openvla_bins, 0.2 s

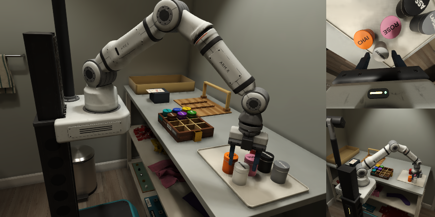R 265 185 725, -4 93 36, 92 18 -35, 64. Base. Camera 497, 4 -93 -36

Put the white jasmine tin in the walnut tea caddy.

128 134 130 128 128 128 101 128 128 128
